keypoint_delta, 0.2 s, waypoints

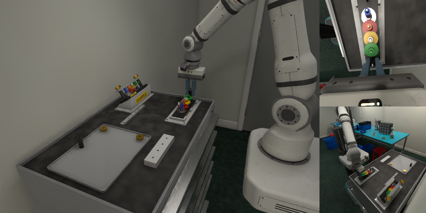R 132 400 915, 0 100 0, -91 0 42, 15. Base. Camera 457, -1 46 89, 100 2 0

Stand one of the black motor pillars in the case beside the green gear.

R499506500489500506515500494 B501500500
